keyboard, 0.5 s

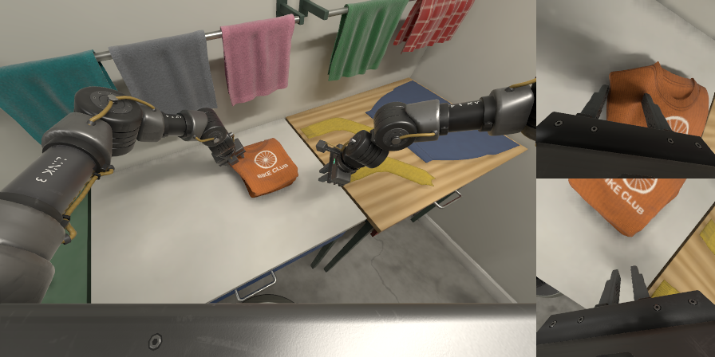R 183 560 415, -27 91 31, 19 -26 95, 20. L -137 654 563, 7 90 42, 86 -27 44, 59. Base. Head 0 54. Camera 1559, 0 81 58, 100 0 0

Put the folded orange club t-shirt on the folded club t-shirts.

L> d7 r7 w3 k4 j9 x17
